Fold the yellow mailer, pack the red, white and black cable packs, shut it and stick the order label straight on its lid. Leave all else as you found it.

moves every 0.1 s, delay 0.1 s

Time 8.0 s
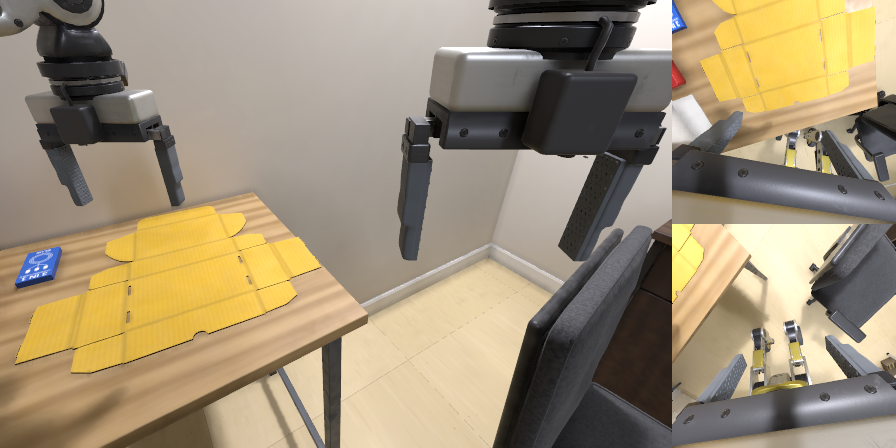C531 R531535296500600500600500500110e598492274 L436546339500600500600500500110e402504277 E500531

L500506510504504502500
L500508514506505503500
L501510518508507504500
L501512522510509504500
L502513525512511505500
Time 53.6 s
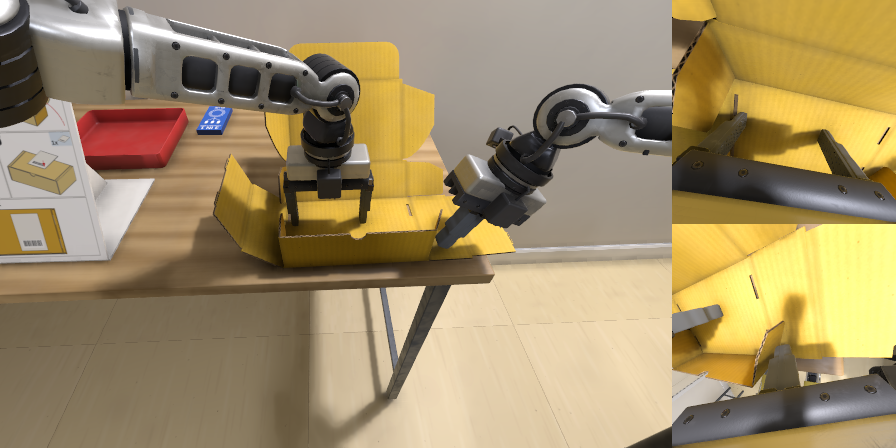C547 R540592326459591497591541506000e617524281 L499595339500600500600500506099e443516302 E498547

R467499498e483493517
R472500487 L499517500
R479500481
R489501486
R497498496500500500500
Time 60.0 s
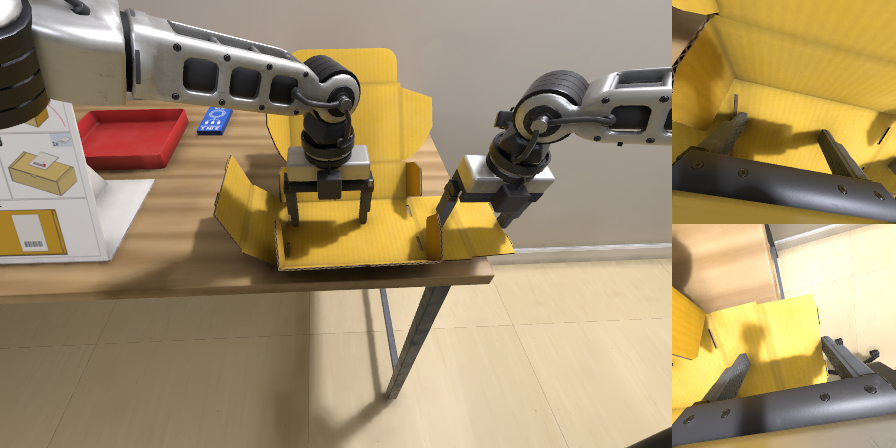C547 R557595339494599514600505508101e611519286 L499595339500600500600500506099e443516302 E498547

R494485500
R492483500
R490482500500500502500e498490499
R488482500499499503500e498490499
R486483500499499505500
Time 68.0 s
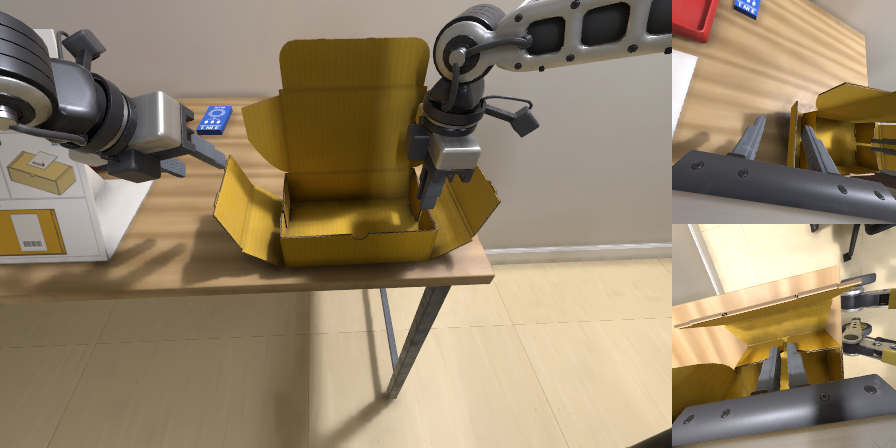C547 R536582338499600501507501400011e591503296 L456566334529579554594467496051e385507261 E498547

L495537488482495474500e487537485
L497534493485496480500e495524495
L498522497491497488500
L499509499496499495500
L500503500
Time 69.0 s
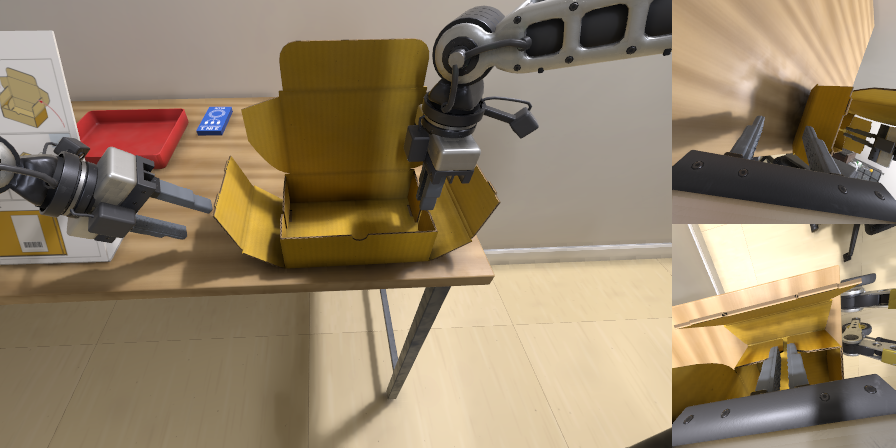C547 R536583337499600501507501400011e591503296 L453582327560572536572432516054e377524252 E498547

L542501516510512495500
L545500519512513500500
L541498519513512503500e521494536
L533497518513510505500
L526497517511507507500
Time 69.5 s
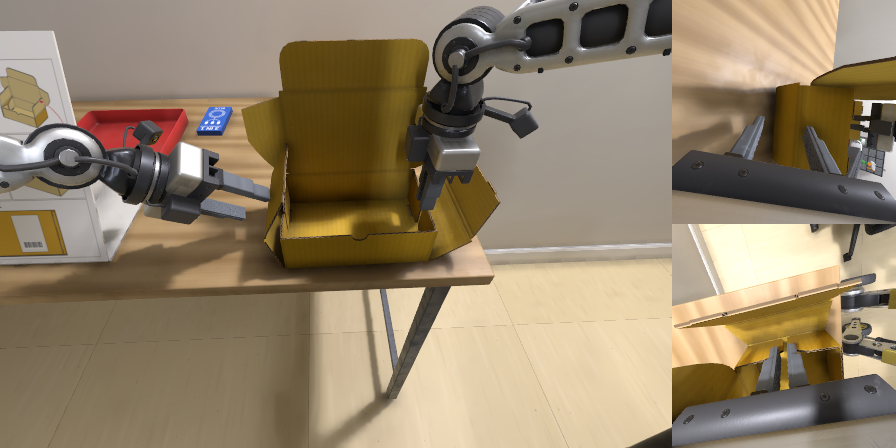C547 R536583337499600501507501400011e591503296 L474581335569563535571430487054e385524268 E498547

L523496515510504510500
L519496512508500512500
L517499506506496514500e527470519
R502511499 L513502504504493514500e523483516
L509507502504489517500
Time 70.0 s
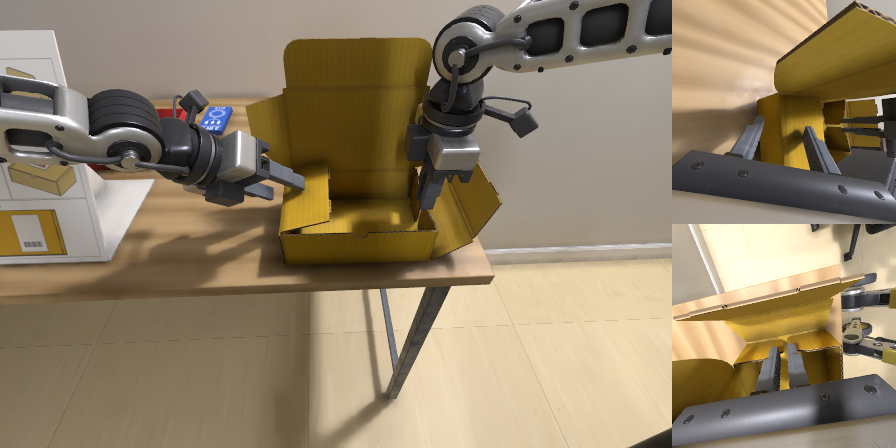C547 R536582338499600502507502400012e591503296 L484579341556570544583449476054e397512280 E498547

L506511500505486522495
L502515499505484523500
L498518498504484523492
L496521498503485521500
L496522498502486519496
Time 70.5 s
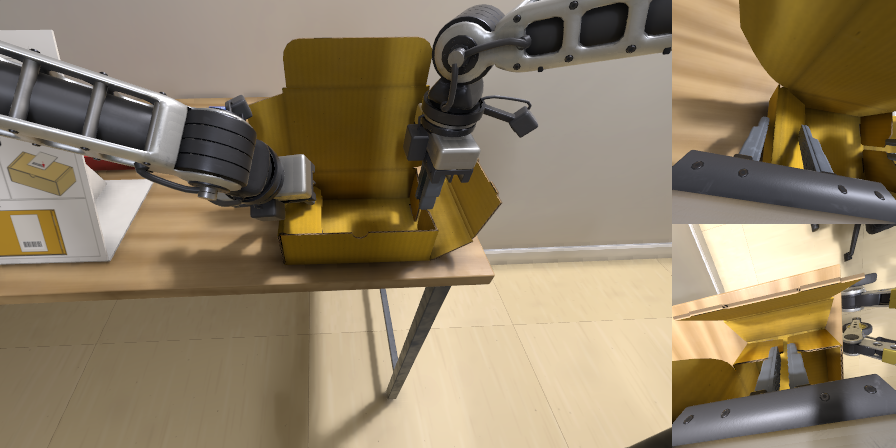C547 R536583338499600502507502400012e591503296 L486585340514580559599485496042e414508292 E498547

L494518499501491512500
L492511500500496505486
L491505500
L491504500499499501490
L491504500499499502474
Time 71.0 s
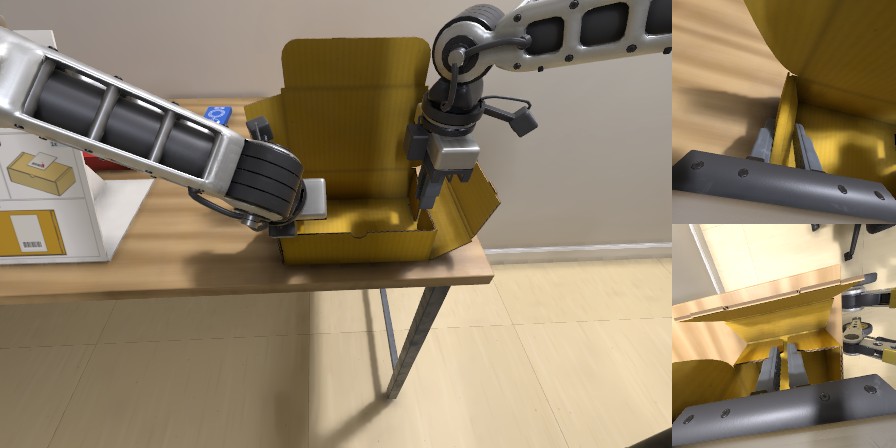C547 R536582338499600502507502400012e590503296 L484590339498579561600498506024e425510297 E498547

L493504501
hold
hold
L499506501
L499511501
L500516501
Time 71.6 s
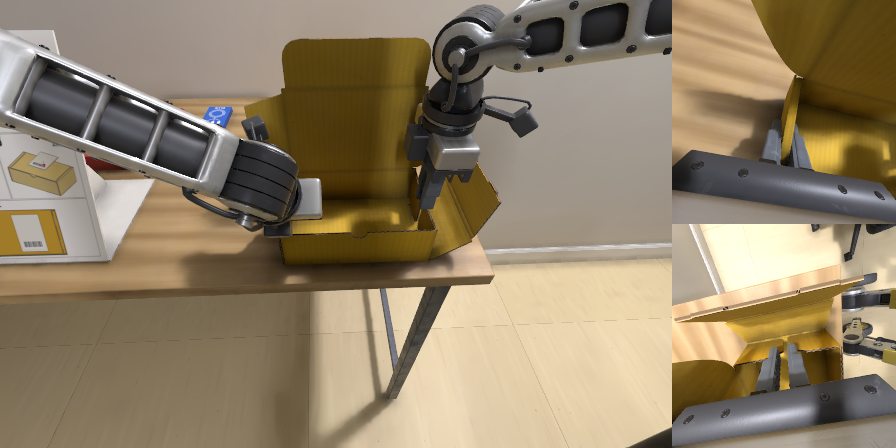C547 R536583338499600502507502400012e591503296 L483590339497579561600500506009e424509296 E498547

L500522501
L500527501
L499526501
L499521500498499499504
hold
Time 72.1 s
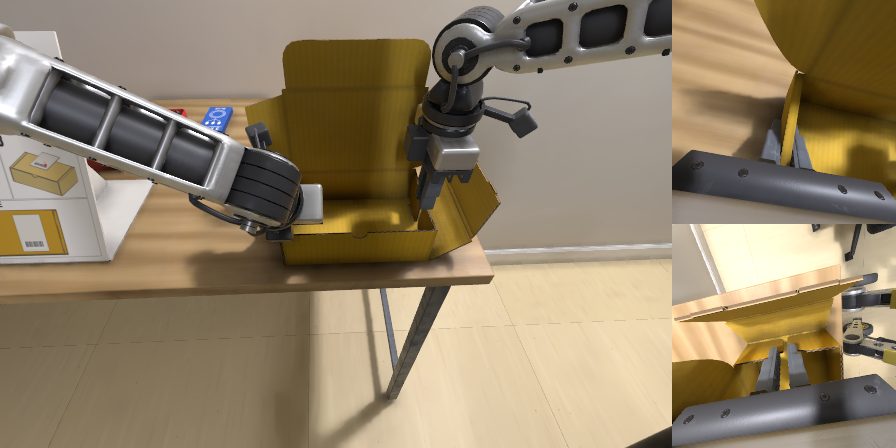C547 R536583338499600502507502400012e591504297 L483592340496579561600500506009e425511298 E498547

L499519501499499500506
hold
hold
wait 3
R502503499 L501513506501501500504
R502491499498500499505 L502509509501502500500e504503502
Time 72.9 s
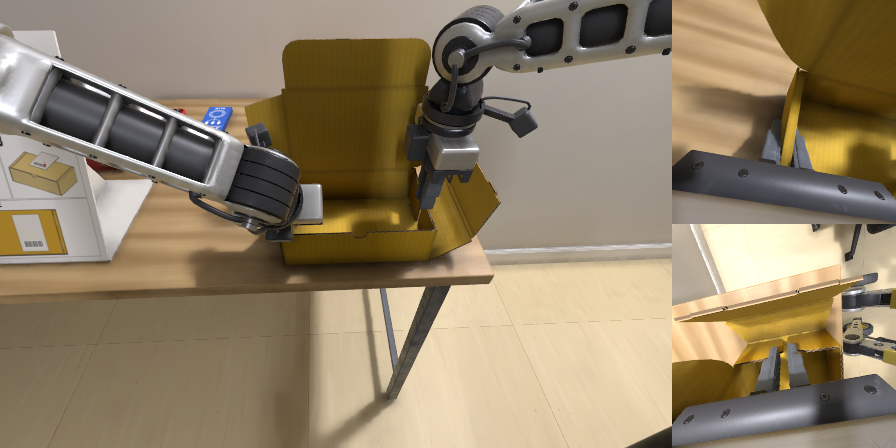C547 R536583338499600502507502400012e591503297 L483593339496581559600500506009e424511298 E498547

R502470500499498500500 L501508509502502499500e503502501
R502451501501493501519 Le500503501
R510455502503481504500 L499508503
R520471504506469506514
R531486505509464508500
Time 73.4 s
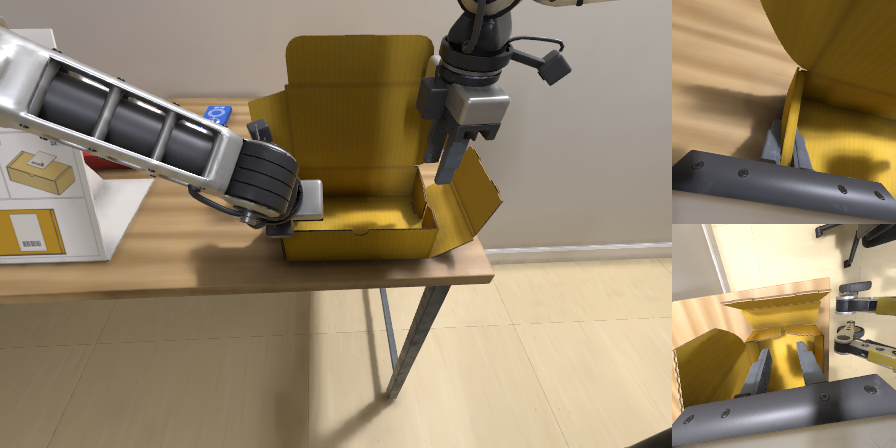C547 R538566337497600503520504402036e595498291 L484593340498581559600499504009e425510297 E498547

R537494505510464509500e543517471
R545502505513466510500
R548509505517467512500
R542518505519469514500
R530525507519471516504
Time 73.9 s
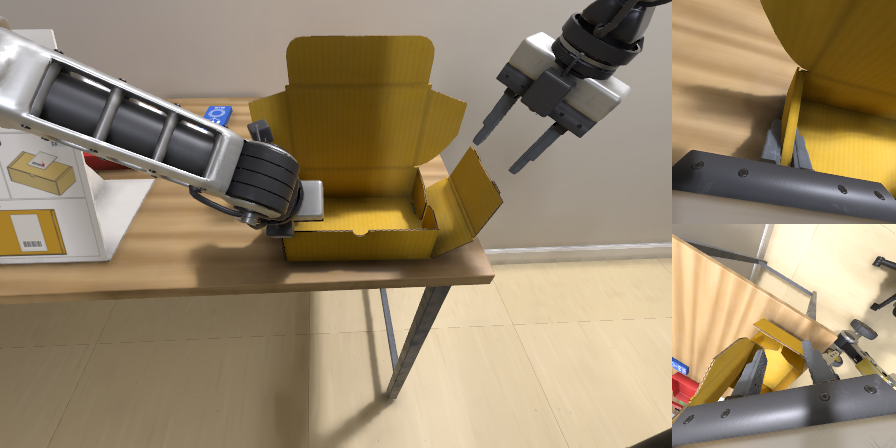C547 R559563339472595516570532436050e618510274 L484593340498581559600500503009e425510297 E498547

R517536509518474516500
R509545509517477516500
R493538508515481515500
R470520507513486512500
R453506505512487508500e491504518
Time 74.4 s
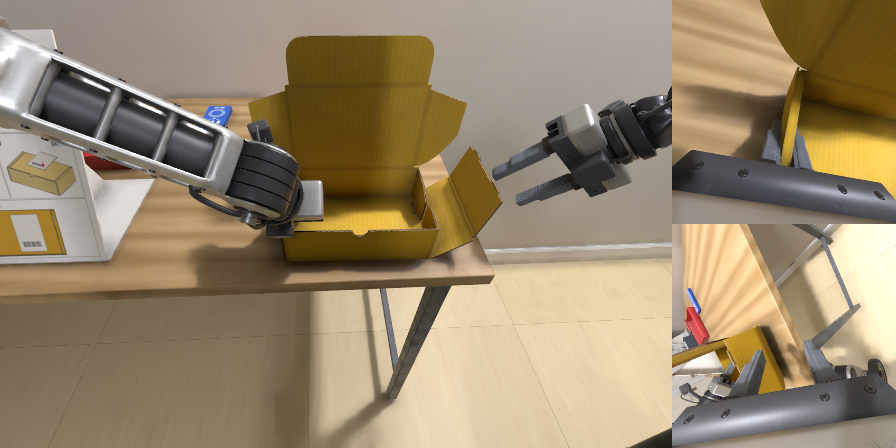C547 R566581343437574524573567486054e626527264 L484593340498581559600500503009e425510297 E498547

R449500504514487502500
R456498504516488498500
R465498503516489496500
R472499502514491494500
R476499501513495491500
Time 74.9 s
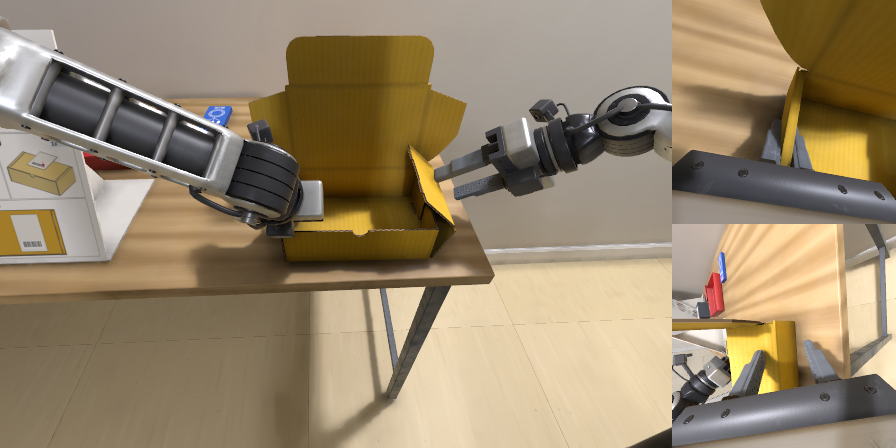C547 R544580345428564527569569521054e622528273 L484593340498581559600500503009e425510297 E498547

R479499500511499487500
R481500499509504484500
R485503499507508483500 L499508503502500500500
R491507498506511482500
R497510498505512481495e483489517
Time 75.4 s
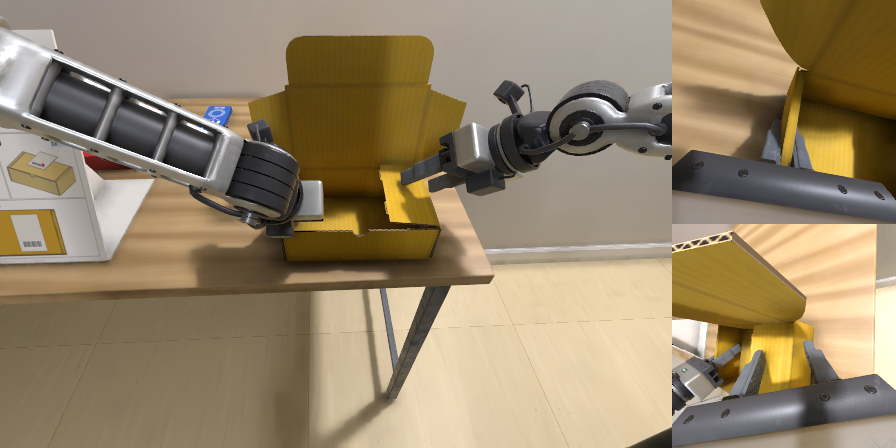C547 R533579345444572541583546531054e617517279 L484593340498581559600500503009e425510297 E498547

R500514499505513480500e483501520
R503517500506514479490e476502525
R503519500505515480500e469498528
R503521499504514482495
R505518499502509488500
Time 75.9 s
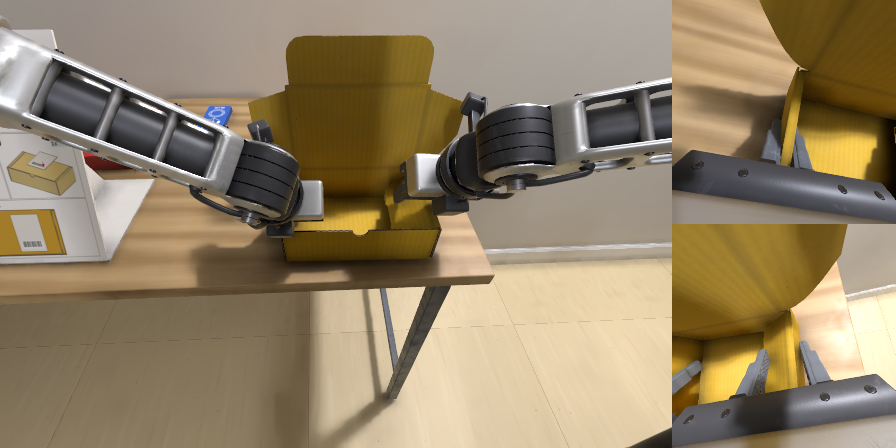C547 R533586343484580558599511512043e604514291 L484593341498581559600500504009e425510297 E498547

R507511500501504494486
R508506501
R507504501499500500490
R507504501499500499490
R505505501499500498490
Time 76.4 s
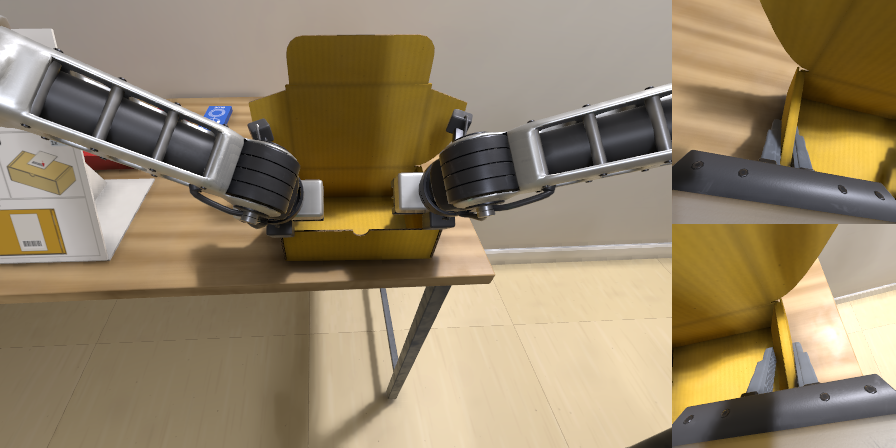C547 R535590343496579561600502504023e600515294 L484593341498581559600500503009e425510297 E498547

R504505501499501498490
R504505501499501498490
R503505501499500498491
R501505501498500498493
R500505501498499499495
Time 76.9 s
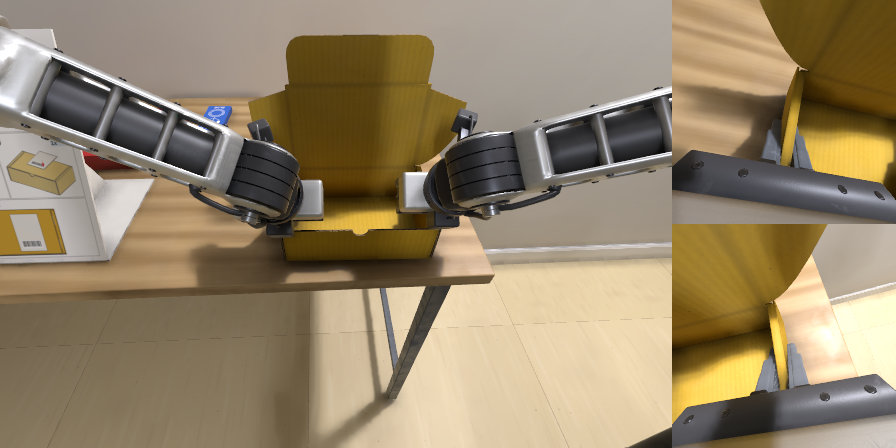C547 R536590343497579561600501503010e601515294 L484593341498581559600500503009e425510297 E498547

R499505501499499500495
hold
hold
R500510501
R500516501
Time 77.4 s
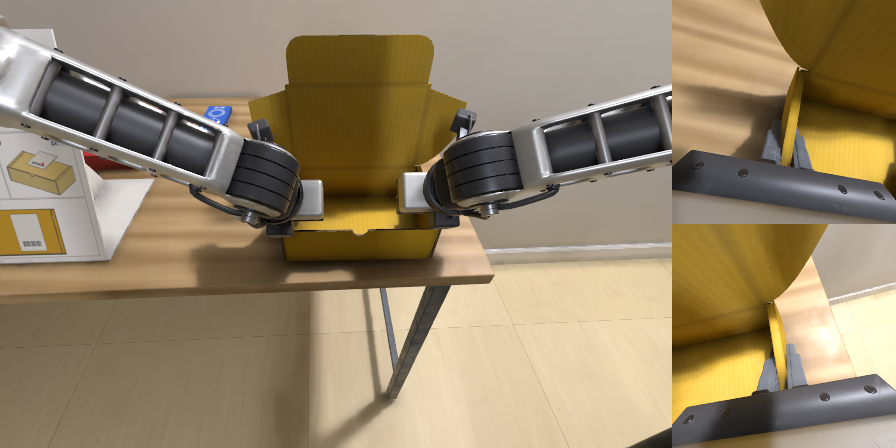C547 R536590343498579561600500503009e600515294 L484593341498581559600500503009e425510297 E498547

R500522501
R500527501
R501526500
R501522500497499501504
hold
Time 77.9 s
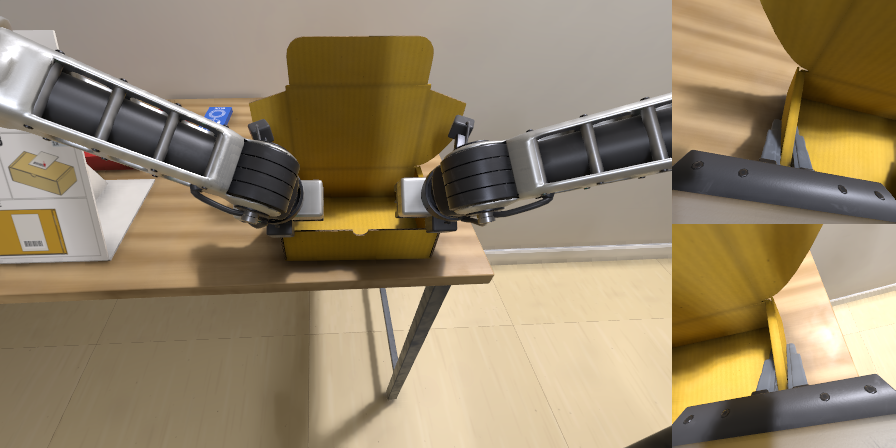C547 R536592344498578562600500503010e600517295 L484593341498581559600500503009e425510298 E498547

R500521500498499500506
R500519501500499500500
hold
hold
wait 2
R500512502501499500504 L499509503502500500510
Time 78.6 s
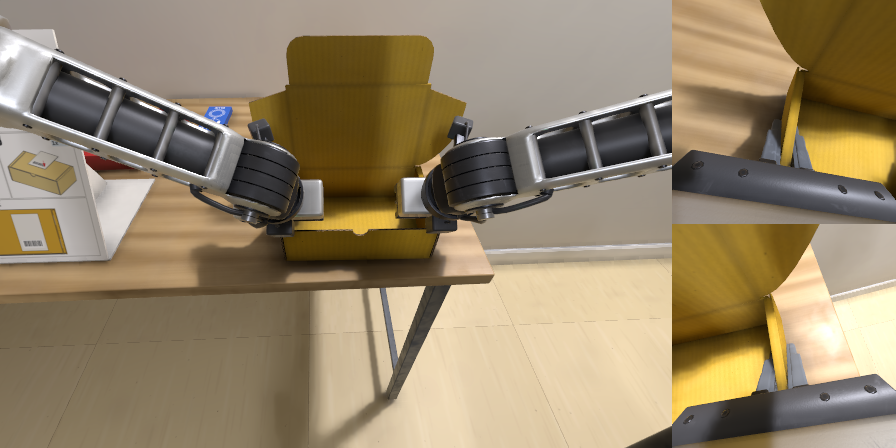C547 R536593343498581559600500503010e600517295 L484593341498581559600500503009e425510297 E498547

R500508502 L500509503502500500512
R500506502 L500502503
L499491503501500501504
L499475503499500500500
L498462502494500500511
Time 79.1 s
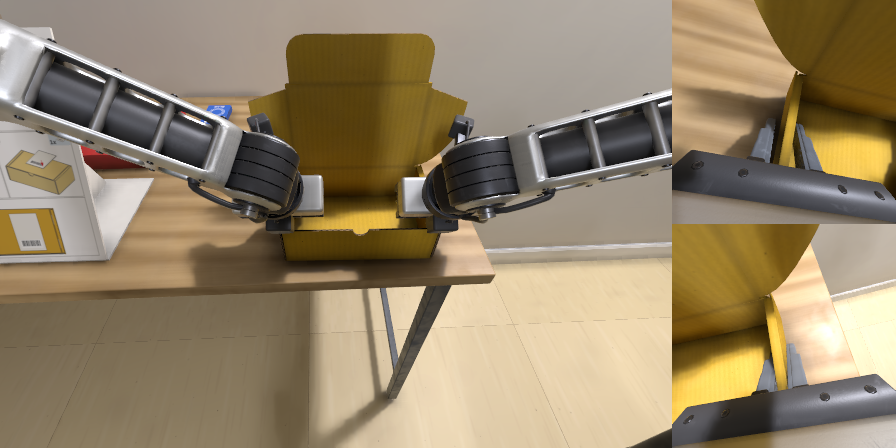C547 R536592343498581559600500503009e600516294 L484590341498581558600500503025e425509296 E498547

L496459502485500500500
L496459500479499500521
L494458486483499501500
L491458471491499503517
L487460464495498505500
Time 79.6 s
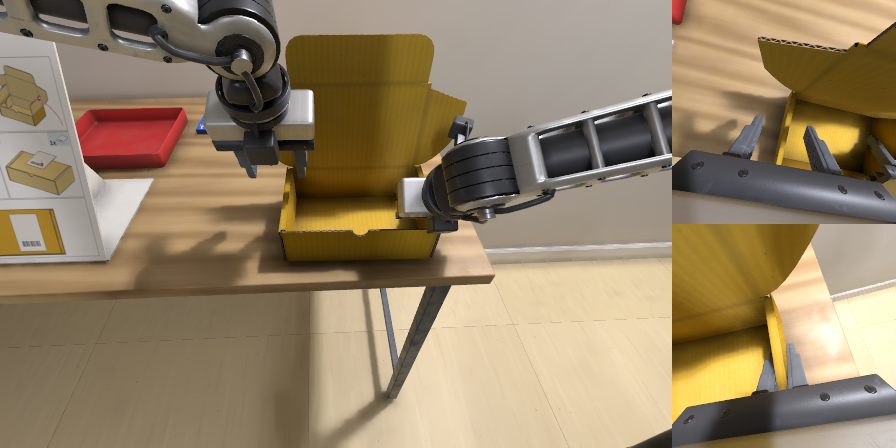C547 R536593343498581559600500503009e600516294 L481567337497593536600502504071e420497290 E498547

L483462464496498507512
L478464465496497508500
L474465465496497508512e486478474
L469466466497497508500
L465467467497497508512
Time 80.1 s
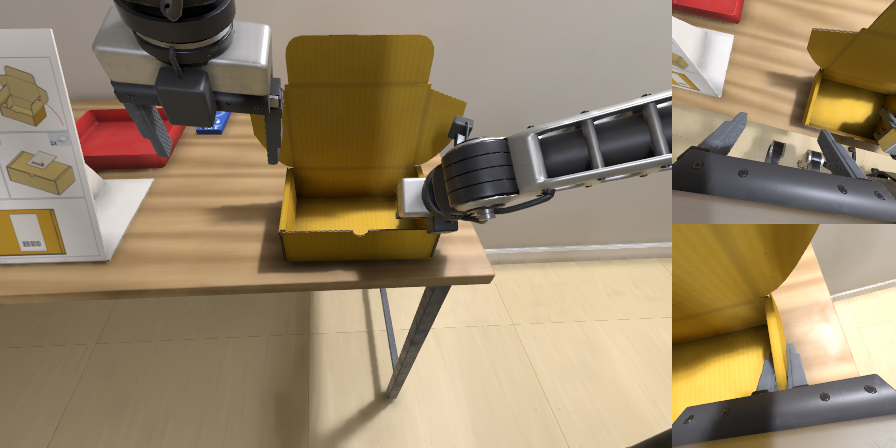C547 R536593343498581559600500504009e600517294 L470547317484594529599515508098e413486278 E498547

L464471470497497508500
L466476475497498507500
L475484483498498505500
L486492492
L495497498499499502500
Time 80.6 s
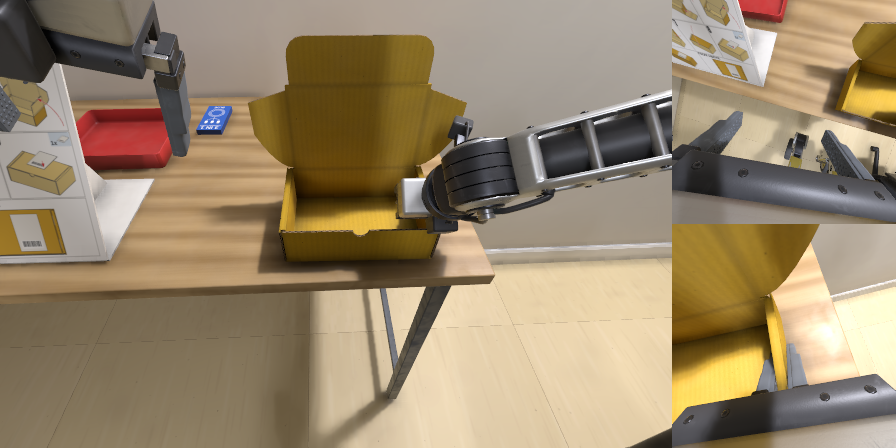C547 R536593343498581559600500504009e600517295 L455534304473593525596525510110e403482265 E498547

L498500500
hold
hold
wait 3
L501500500
hold
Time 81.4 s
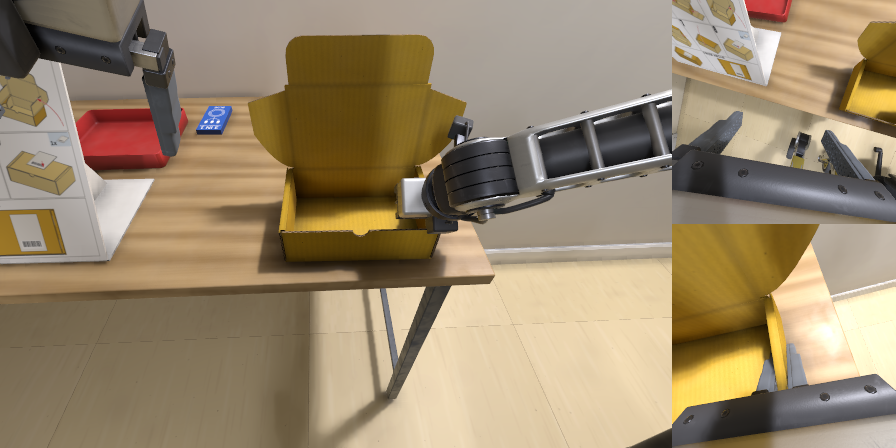C547 R536593343498581559600500504009e600517295 L454533303472593524596527511110e402482264 E498547

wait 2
R501500502501500500500
R500494502500499500500
R499484501500497500500
R496478498500495500500
R490483493500492501500
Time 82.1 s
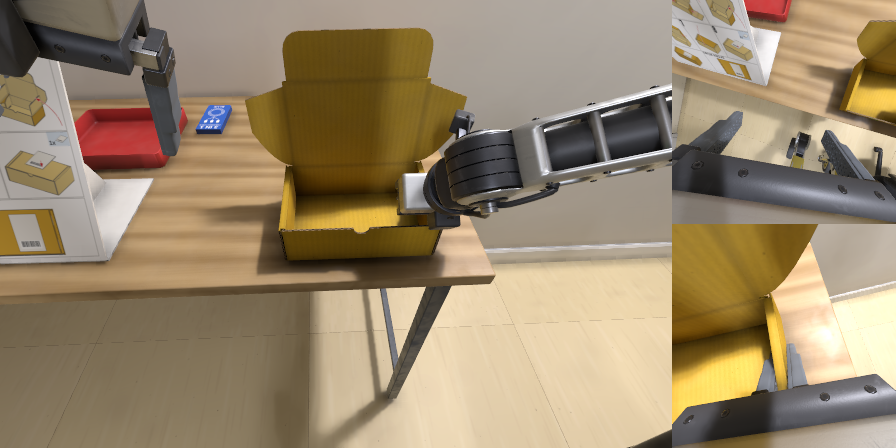C547 R536590343497581559600499506009e601515293 L454533303472593523596527511110e402482263 E498547

R482491488500489501500e498492499
R473496481500487500500e492492504
R466497476500487500500
R461499472500488501500
R461500471500490501500
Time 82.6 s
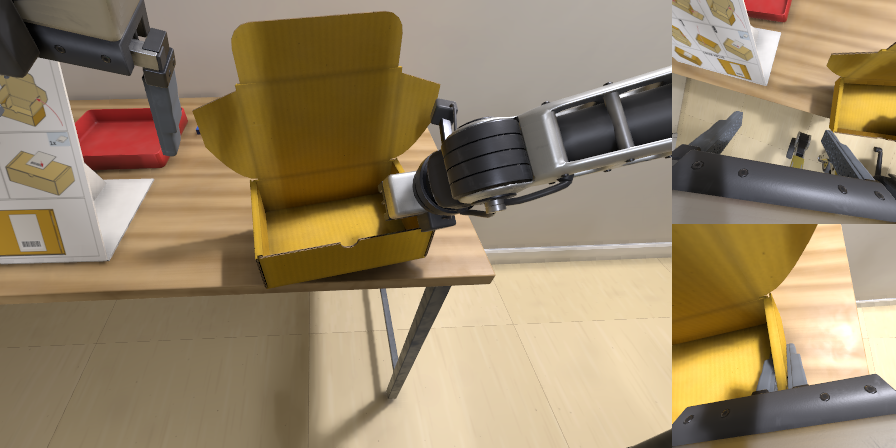C547 R525584335486581557597499525009e598510294 L454533303472593524596527511110e403482264 E498547

R472500478500493500500
R484499488500496500500
R494500495
hold
hold
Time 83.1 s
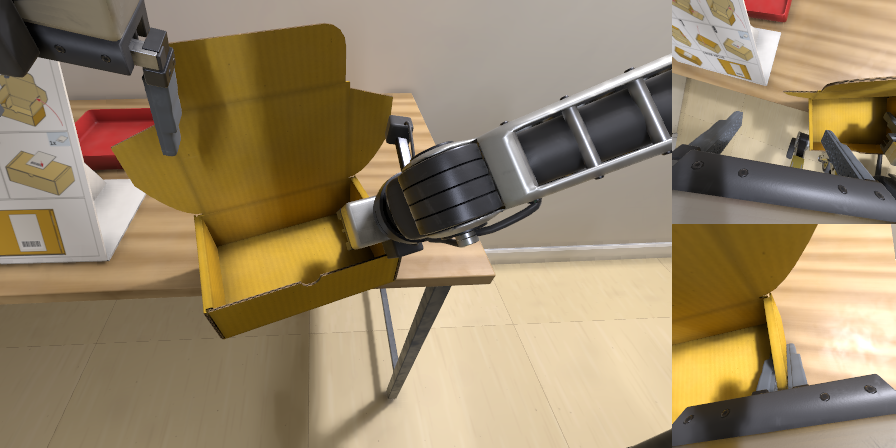C547 R513584325480581555593499536009e590510299 L454533303472593524596527511110e403482264 E498547

hold
hold
hold
R500499499
R500498499
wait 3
R500499500 L500499500e500496497
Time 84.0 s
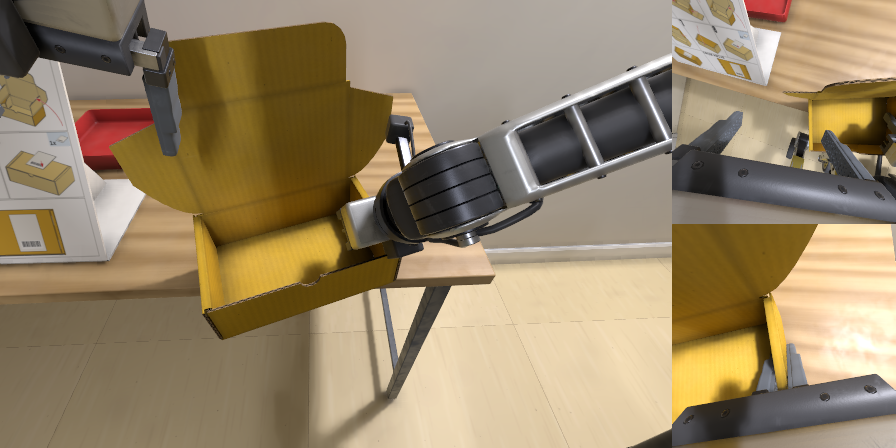C547 R513584325479581555593499536009e590510298 L454533303472593524596527511110e402482264 E498547

R500495500e499493500 L500495500e500492497
R500489500e499487500 L500489500e500488499
R499482500e500482500 L500483500e500483500
R499477500e501479499 L500477500e500480500
R500475500e502477499 L500475500e500479499
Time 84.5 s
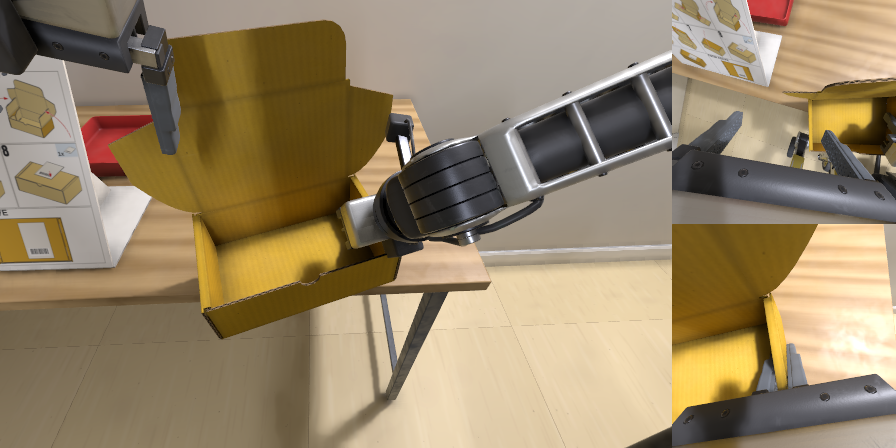C547 R512583325479581555593499536009e590511298 L454532303472593523596527511110e403482263 E498547

R500477500e502478499 L500478500e500479499
R500480500e501480500 L500480500e500480500
R500480500e501480500 L500480500e500480500
R500480500e501480500 L500480500e499480500
R500479500e501479500 L500479500e499480500
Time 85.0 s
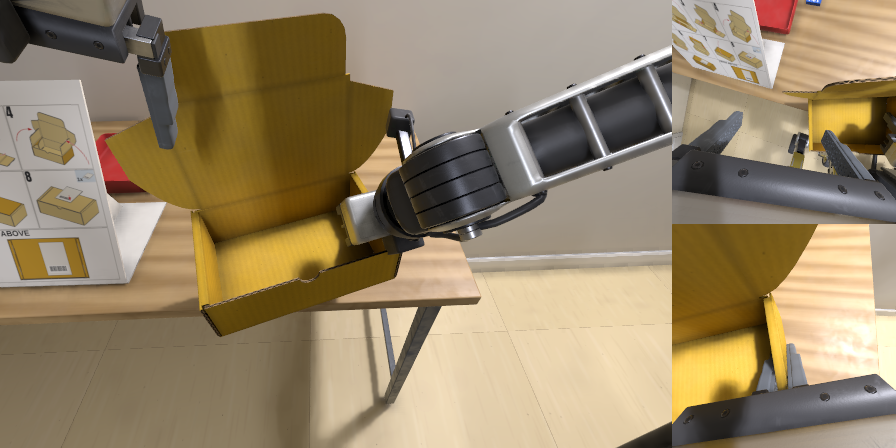C547 R513582325479581555593499536009e590510298 L454531303472593523596527511110e403482263 E498547

R500480500e501480500 L500480500e499480500
R500480500e501480500 L500480500e500480500
R500481500e501481500 L500481500e500480500
R500481500e501480500 L500481500e500480500
R500481500e500480500 L500481500e500480500
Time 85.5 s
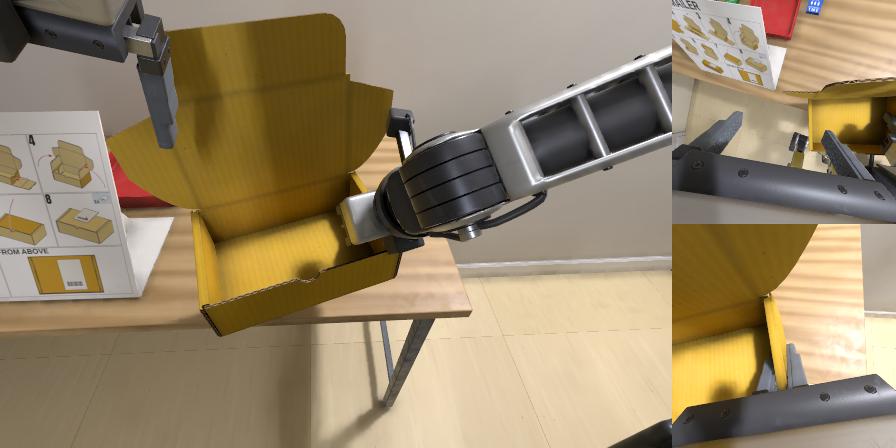C547 R513582325479581555593499536009e590510298 L454531303472593523596527511110e403482263 E498547

R500480500e500480500 L500481500e499480500
R500483499e500482501 L500483500e499480501
R500489499e500487502 L500489500e499484501
R500496500
hold
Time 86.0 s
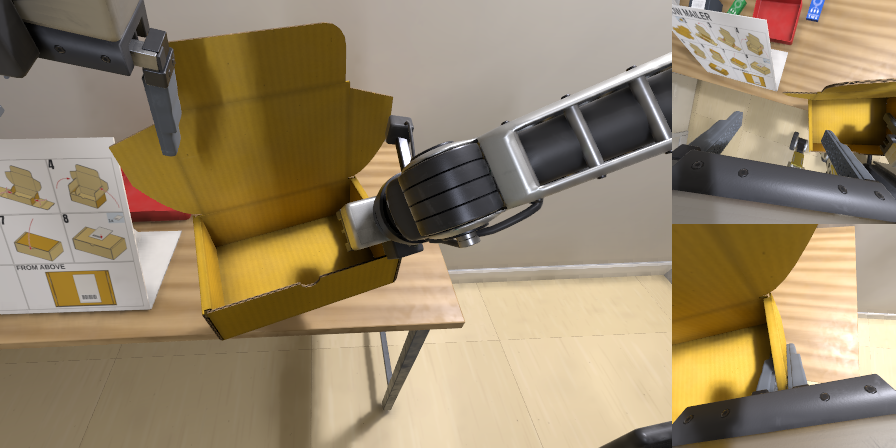C547 R513584325479581555593499536009e590510299 L454533303472593524596527511110e403482263 E498547

hold
hold
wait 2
B500500503
B501500509
B502500516
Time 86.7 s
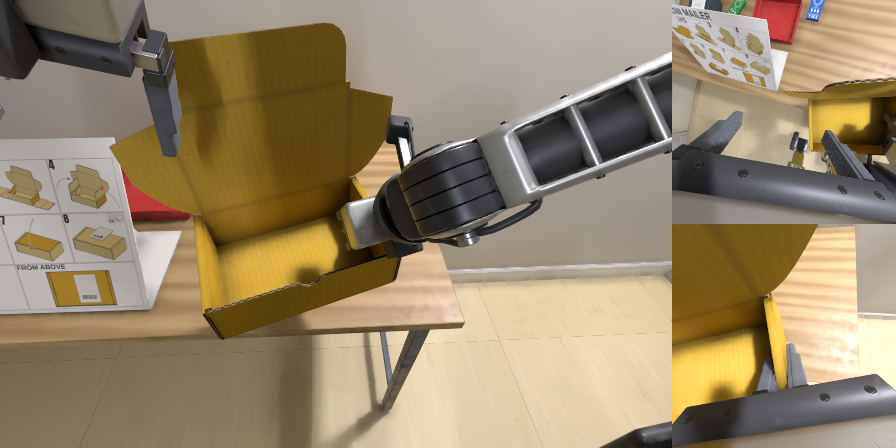C547 R513584325479581555593499536009e589510298 L454533303472593524596527511110e403481263 E498547

B503500522
R499500500 B504500528
B504500534
L499500500 B505500539
B506500545
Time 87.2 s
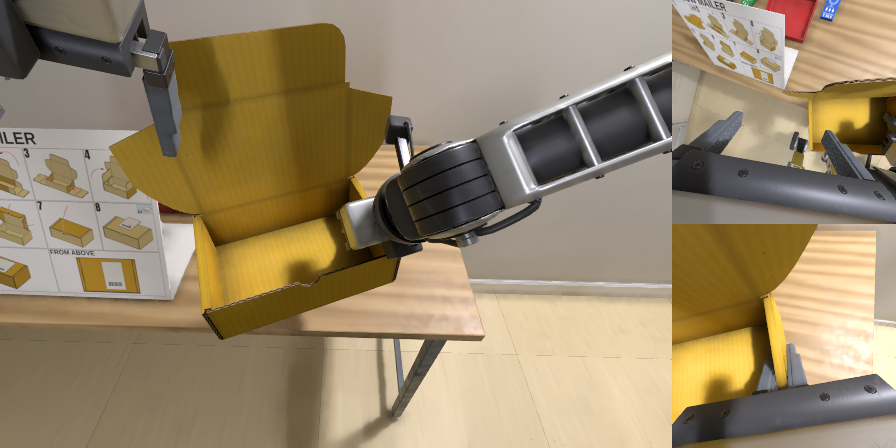C547 R512584325479581555593499536009e589510299 L454533303472593524596527511110e403481263 E498547

B506500550
R499500500 B507501555
B507501560
R499499500 B508501564
B508500568
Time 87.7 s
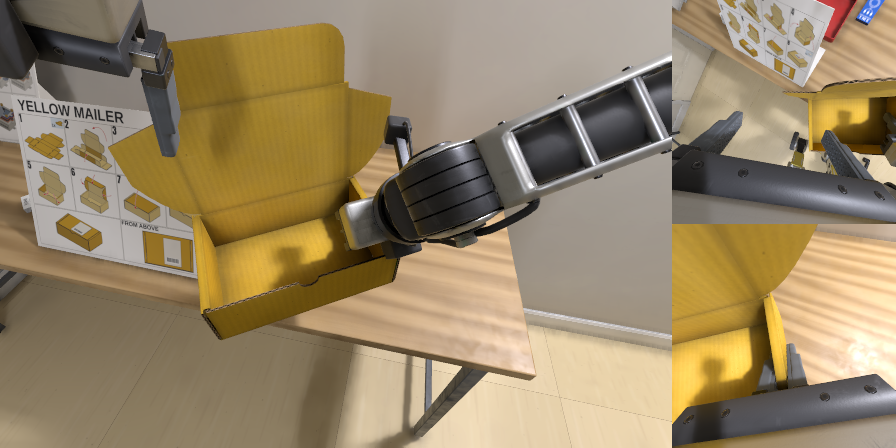C547 R512584325479581555593499536009e589510299 L454533303472593524596527511110e402481263 E498547

B509500572
B510501575
L499500499 B510501578
B510501581
R500500499500499501500 B510501583
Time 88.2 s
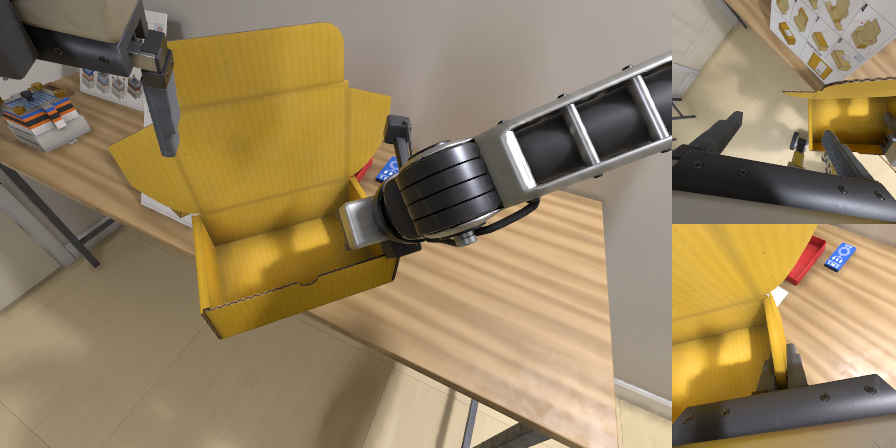C547 R512584325480581555593499536009e589510299 L454533303472593524596527511110e402481263 E498547

B510501584
R500500500 B510500585
B511500586
B511501587
B511501586
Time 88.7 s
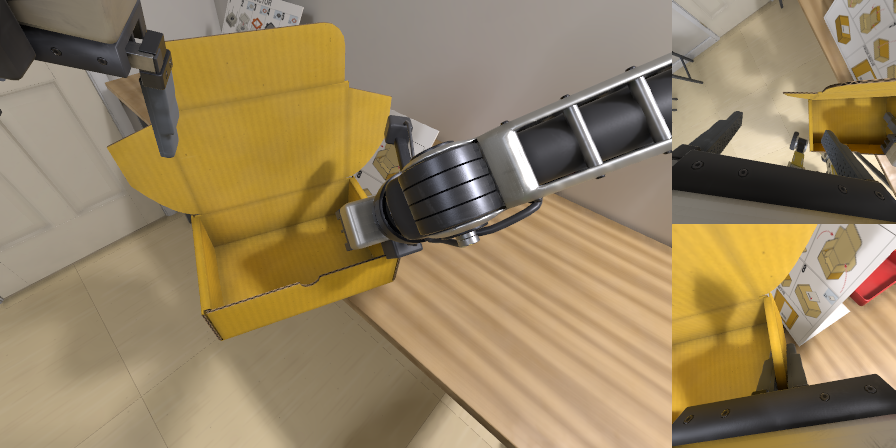C547 R512584325479581555593500536009e590510299 L453533303472593524596527511110e402481263 E498547

B511501585
B510501584
B510501583
B510501581
B510501579
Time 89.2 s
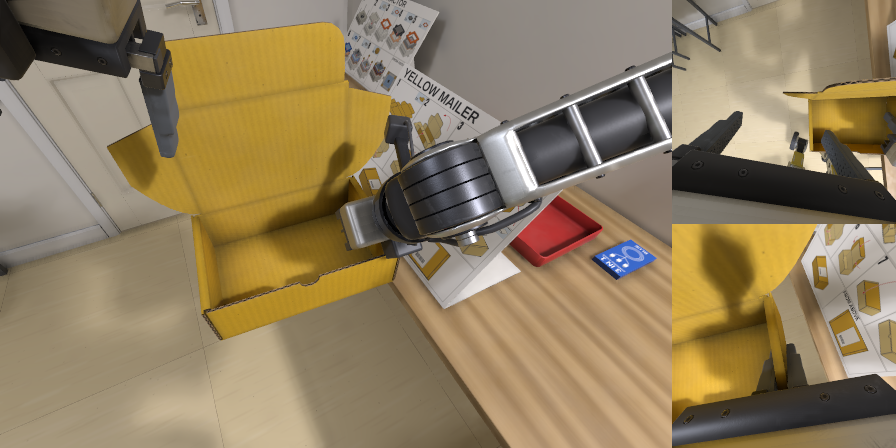C547 R512584325479581555593500536009e590510298 L453533303472593524596527511110e402481263 E498547

B509500576
B509500572
B509500568
B508501565
B507501561
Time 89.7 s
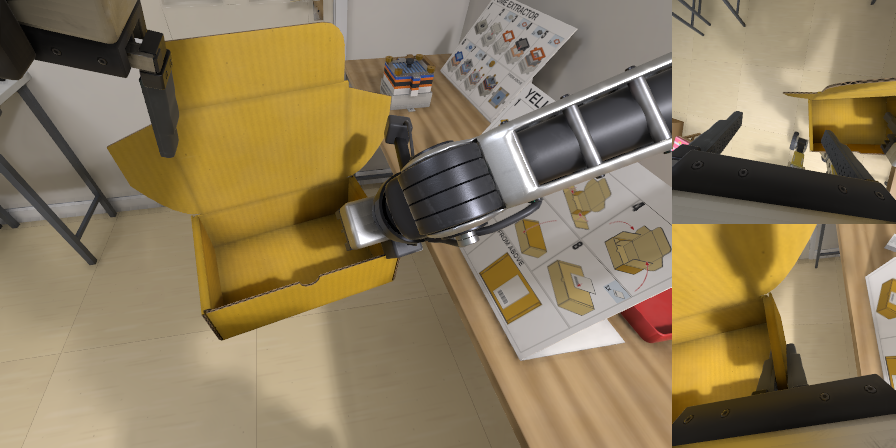C547 R512584325479581555593500536009e590510299 L453533303472593524596527511110e402481263 E498547

B507501556
L501499500 B507500550
B506500545
B505500540
B504500534
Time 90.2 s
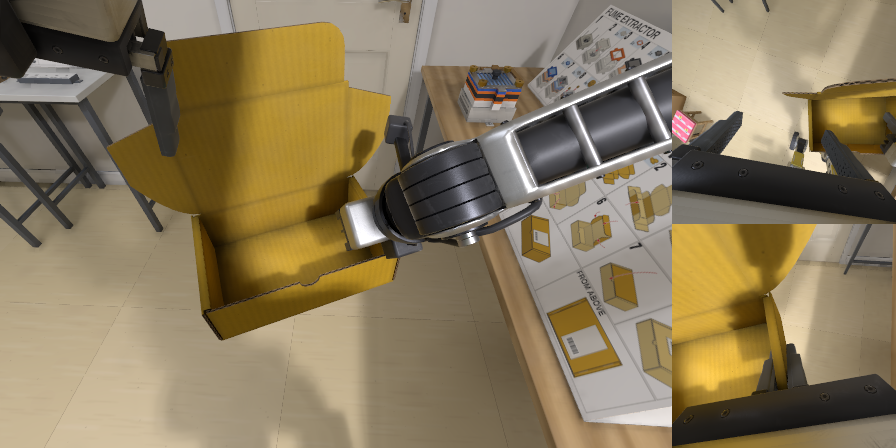C547 R512584325479581555593500536009e590510298 L454533303472593524596527511110e402481263 E498547

B503500528
R501500500 B503500523
R501500500500501500500 B502500517
R501500500 L501500501 B501500510
hold
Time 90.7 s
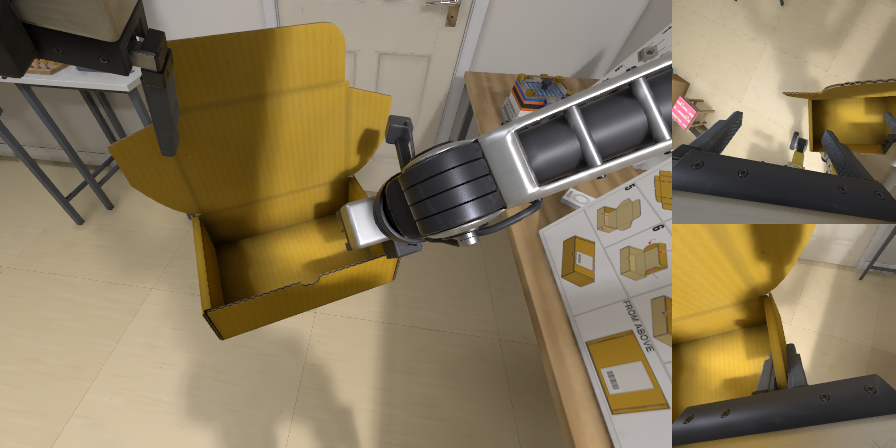C547 R512584325479581555593500536009e590510298 L454533303472593524596527511110e403481263 E498547

hold
L500500500
hold
hold
B502500500
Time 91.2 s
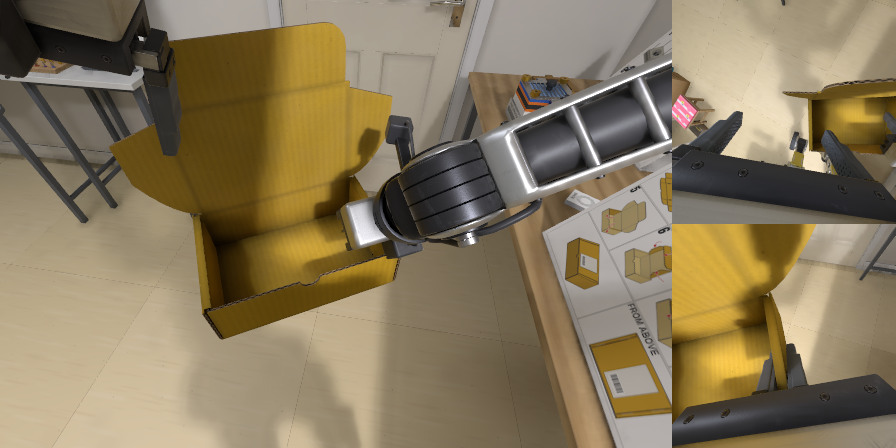C547 R513584325479581555593500536009e590510299 L454533303472593524596527511110e403481263 E498547

B506500499
B513500499
B521500498
B528500498
B534500497
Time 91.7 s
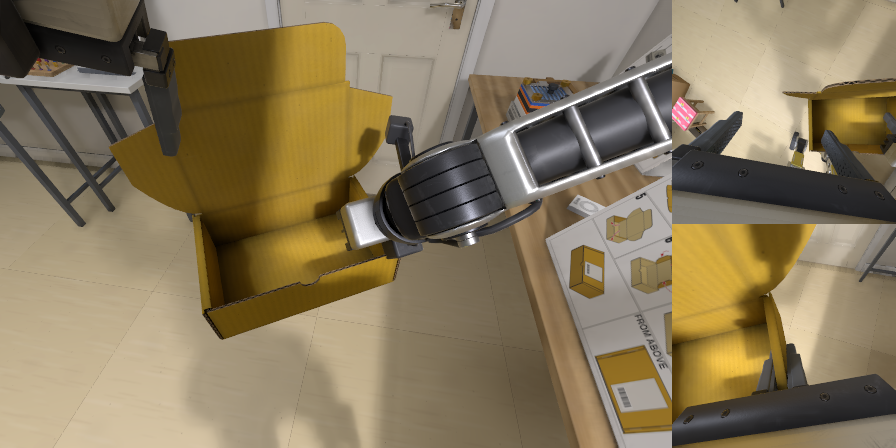C547 R513584325479581556593499536009e590510297 L454533303472593524596527511110e403481262 E498547

B541500497
B547500496
B552500496
B556499495
B561499495
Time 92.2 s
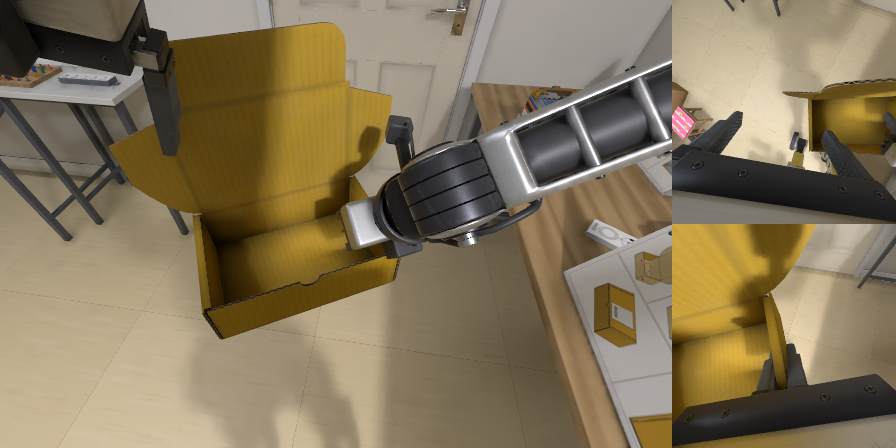C547 R513584325479581555593500536009e590510296 L454533303472593524596527511110e403481260 E498547

B564500494
B567500494
B570500494
B572499494
B573499494
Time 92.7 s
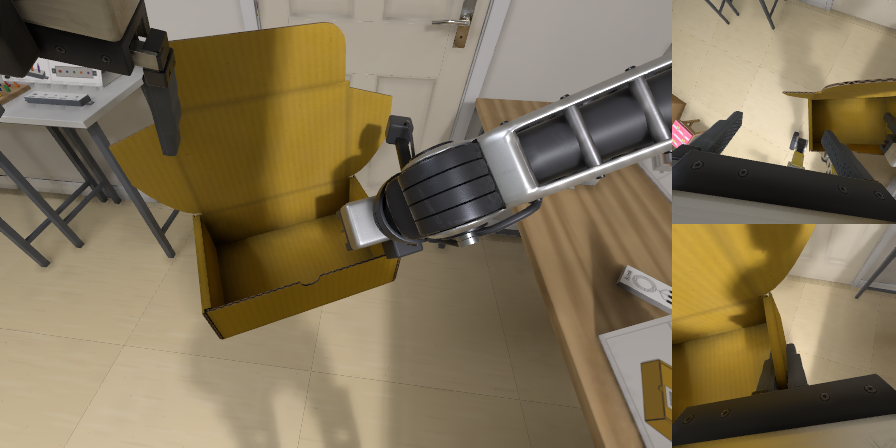C547 R513584325479581555593500536009e590510295 L454533303472593524596527511110e403481259 E498547

B573500494
B573500494
B572500494
B570499494
B567499494
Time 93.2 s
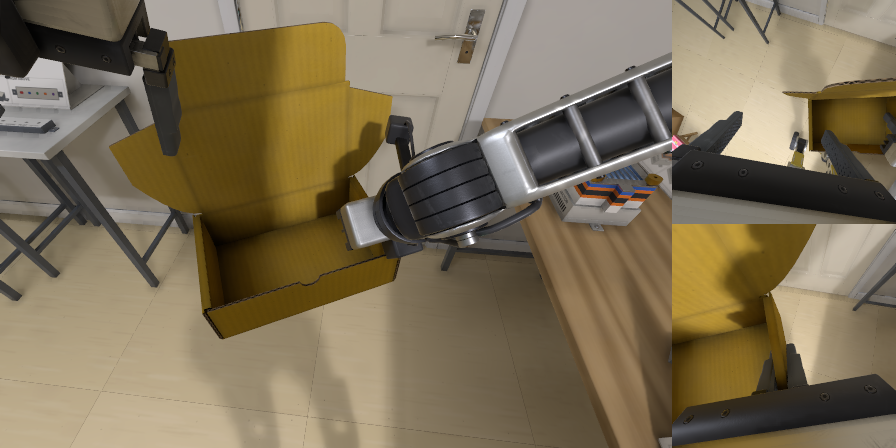C547 R513584325479581555593500536009e590510295 L454533303472593523596527511110e403481259 E498547

B564500494
B560500495
B556500495
B551500495
B546500496
